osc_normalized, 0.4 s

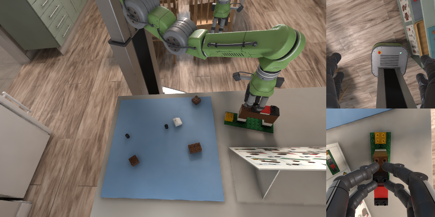R 601 -296 1000, 0 0 -100, -15 99 0, 3, tips 19 -9 146, 18 10 146, -18 14 147, -18 -14 147. L 369 118 987, 0 0 -100, 0 -100 0, 126, tips 18 74 147, 18 -74 147, -18 -74 147, -18 74 147. Base. Camera 526 -744 1565, -33 46 -83, 90 42 -13

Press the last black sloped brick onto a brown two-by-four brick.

[-0.001, 0.003, -0.064, -0.003, 0.023, 0.000, 0.94, 0.000, 0.000, 0.000, 0.000, 0.000, 0.000, 0.000, -0.020, -0.005, 0.000, 0.021, -0.006, -0.002, 0.002, 0.000, 0.000, 0.000, 0.000, -1.00, 0.000, 0.000, 0.000, 0.000, 0.000, 0.000, 0.000, 0.000, 0.000, 0.000, 0.000, 0.000, 0.000, 0.000, 0.000]
